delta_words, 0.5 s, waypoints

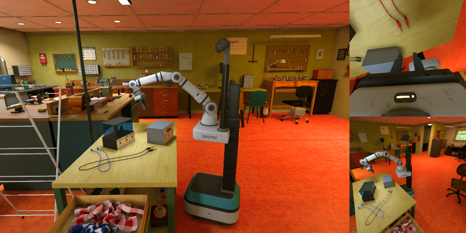R -263 351 1617, 41 91 -3, 31 -11 94, 29. Base. Camera 569, 0 26 97, 100 1 0

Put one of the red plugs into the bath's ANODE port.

R left 1 down 167 near 12 tipnear 11 ccw 2 tipright 16 B500500500
